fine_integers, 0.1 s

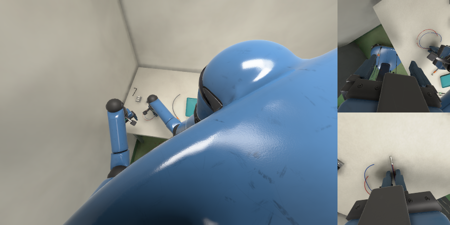R 470 -274 12, 0 0 -100, -99 -11 0, 14. L 457 -54 199, 0 0 -100, 0 -100 0, 94. Camera 74 -44 892, 33 -32 -89, -70 -71 0
46958,-27396,1200,-23354,21007,-9,1405,45710,-5393,19883,31414,0,9,9400

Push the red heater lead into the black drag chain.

46972,-27400,872,-23334,20992,-39,1101,45796,-5430,19856,31417,1,-2,9400
